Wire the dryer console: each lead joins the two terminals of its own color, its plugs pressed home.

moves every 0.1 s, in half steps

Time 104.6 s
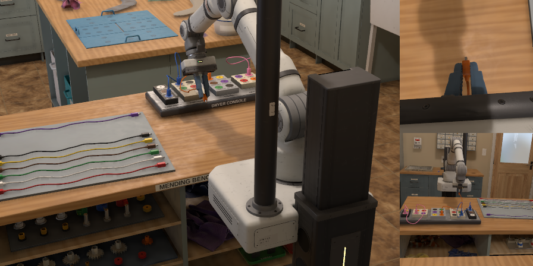C527 R499712736515588455406499466011e523622689

R539412552552482519500
R547434563549482521500
R555458577544484521500
R562478589541484520500
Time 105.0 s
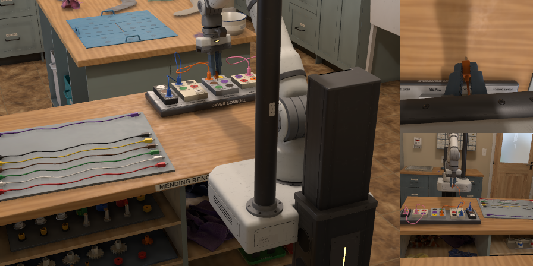C527 R510700751504599490411499454011e534604676

R569490597540484521500
R571494600538486522500
R573498599539486524500
R573500599537486525500
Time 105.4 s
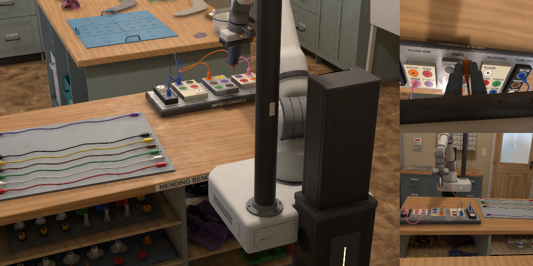C527 R525698772487597519417500444011e545602677

R572502597534486524500
R569508597532488523500
R566516591529488523500
R557522580525490520500
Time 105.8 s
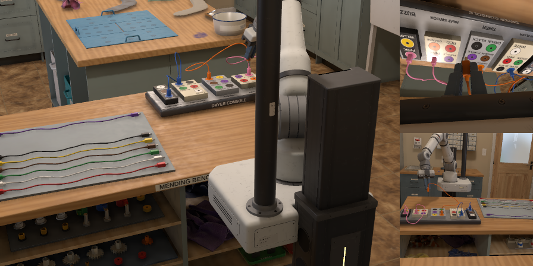C527 R540700792469587537423500436011e556608685

R547526566518494515500
R532524548513496511500
R521516532508496507500
R512508516
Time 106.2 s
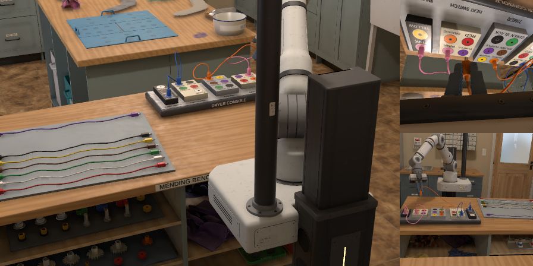C527 R547704802462582543425500433011e563617692

R503504505501500502500
hold
hold
hold
hold
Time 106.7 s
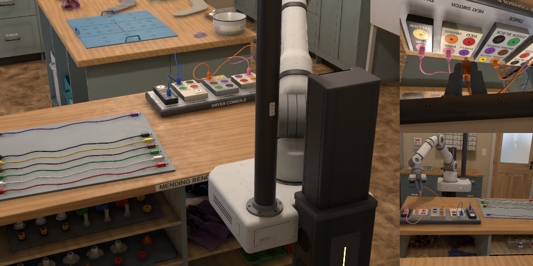C527 R547705802461581544425500433011e563618692

hold
hold
hold
R501500502
R499508510
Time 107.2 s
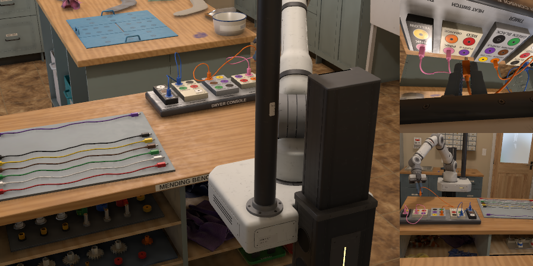C527 R547705802461581544425500433011e563618693

R495520519
R491538533
R489548545
R489552545
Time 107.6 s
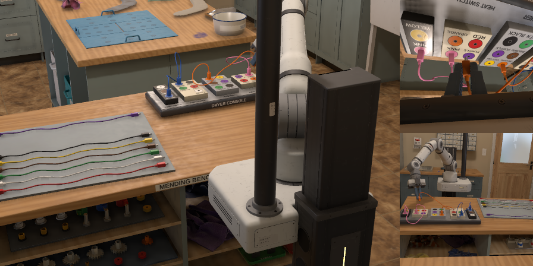C527 R545713810461582543426500433011e562627699

R490548535
R495536519
R499522507
hold
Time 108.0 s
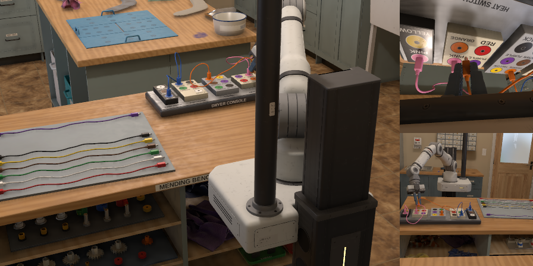C527 R544721814461581543425500433011e562635704

R500502500
R505500501
R509500504
R512498505
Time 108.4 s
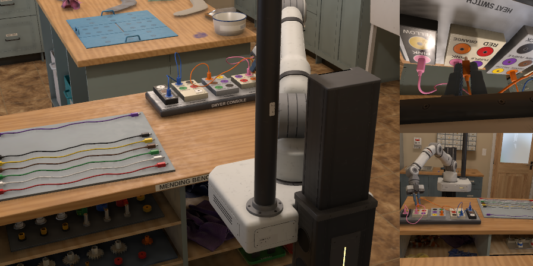C527 R545721815461581543425500433011e563636704

R511500503
R508508502
R503516501
R500512500
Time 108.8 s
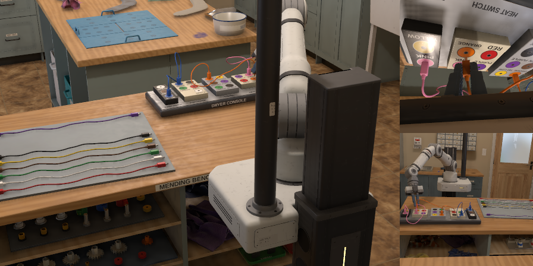C527 R547723815461581543425500433011e563638705

hold
hold
R499504498497500499500
R499508498
R500512500
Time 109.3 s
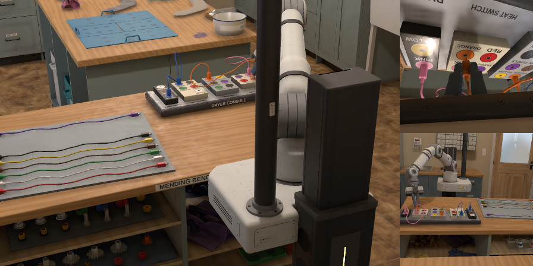C527 R546724815462582542425500433011e563639705

R502512499
R502514499
R502518499
R501522497
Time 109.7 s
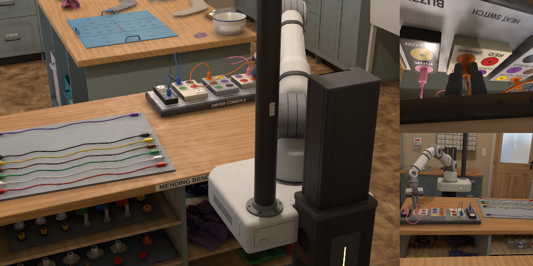C527 R547726815461581543425500433011e563640706

R499526498
R499526498
R499530498
hold
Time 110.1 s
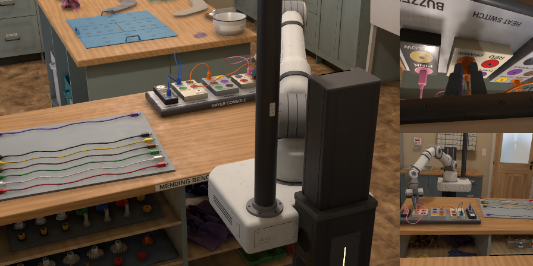C527 R547727815461581544425501433011e563640706

hold
R500522500
R500514500
R500506500
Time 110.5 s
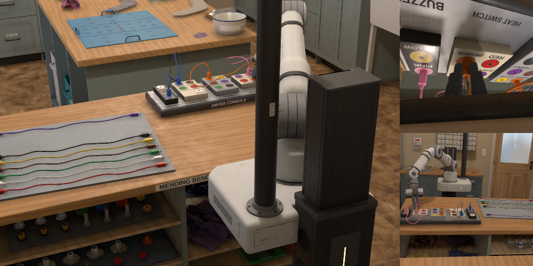C527 R547727815461581544425500433011e563640706

R501500497
R501498497
hold
hold
R501498497500500500515
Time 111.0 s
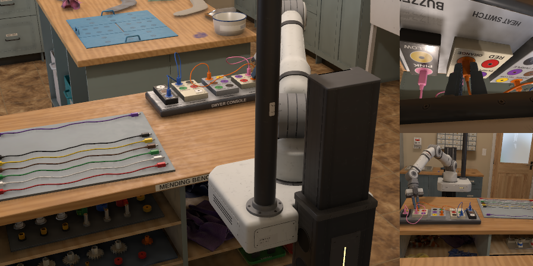C527 R547727815462582543425500434011e563640706

hold
hold
hold
R500500500
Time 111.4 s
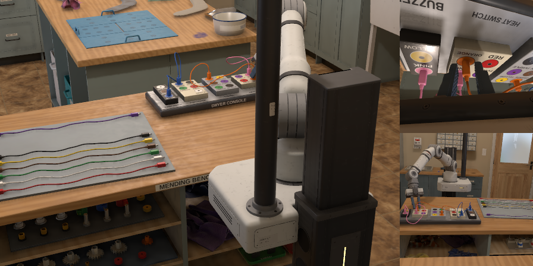C527 R547727815462582543425500434026e563640705

hold
R502496499
R502488496
R505474493
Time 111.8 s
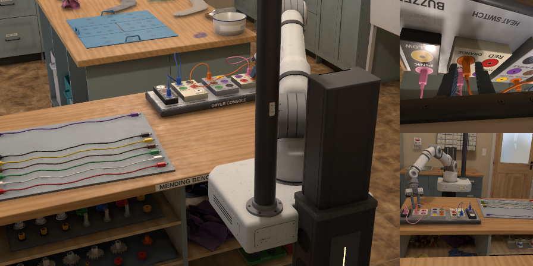C527 R547726815462582543425500434026e563639705

R507456484497498499500
R505438476495494496500
R498424469493490492500
R477426460490482490500
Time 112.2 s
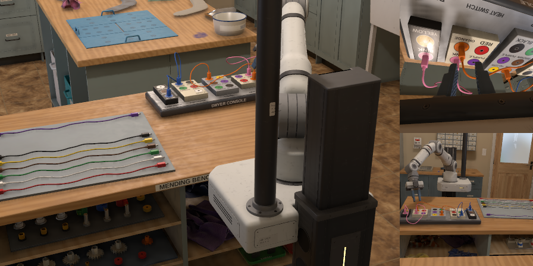C527 R548713810462584539428500431026e563630701

R453438453485474486500
R427458449481468479500
R403480447481464474500
R389492446481460471500
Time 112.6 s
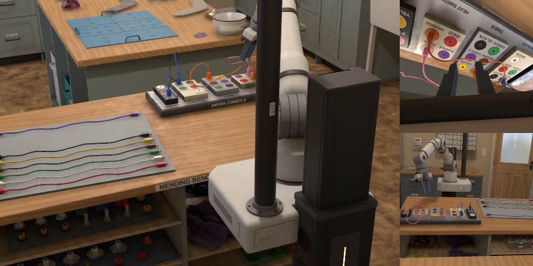C527 R533704799469593520446500416026e554625698

R384498446482458469500
R383500447486458467500
R383500447488458467500
R382500445490458466500
